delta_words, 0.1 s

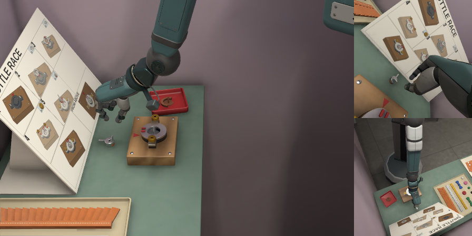R -195 789 1061, -12 97 23, -99 -14 9, 6, tips 15 32 125, 15 62 125, 6 44 74. Base. Camera 861, -3 60 80, 100 4 0

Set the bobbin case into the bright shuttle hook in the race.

R left 1 down 11 near 1 close 1t500500500i500500500m500500500 B500500500
